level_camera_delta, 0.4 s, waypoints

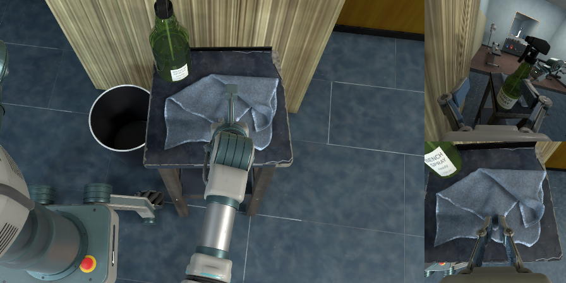R 24 922 358, -1 82 57, 100 0 1, 12. L -189 759 636, 98 7 -18, -15 -27 -95, 96. Camera 1717, -1 95 33, 100 1 0

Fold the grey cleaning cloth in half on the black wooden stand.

R500498500500500500494 L500500500500500500500
